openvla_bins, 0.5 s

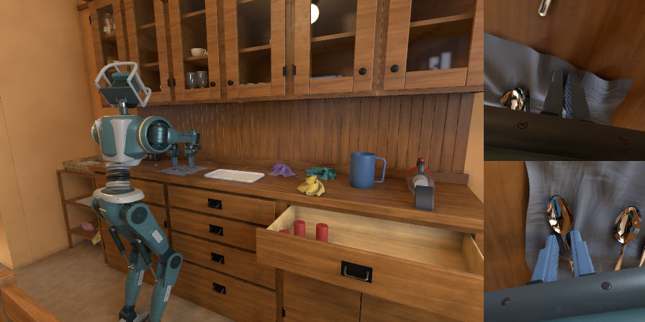R -360 29 1896, 3 98 20, -24 20 -95, 17. L -487 32 1921, 3 98 20, 49 -19 85, 6. Base. Camera 599, -3 -98 -20

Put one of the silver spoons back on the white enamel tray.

128 132 129 128 128 128 39 128 130 128 128 128 128 18 128 128 128
